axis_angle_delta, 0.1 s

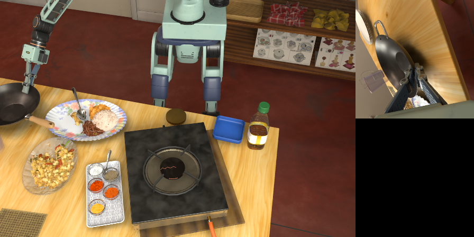R 314 -669 47, 64 -24 -73, -67 28 -69, 3. Camera 1434 51 1113, -68 -5 -73, -7 100 0

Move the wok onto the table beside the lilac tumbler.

position: 0.0 0.0 -0.6; rotation: -0.24 -0.97 0.01 1.5; gripper: 0.0
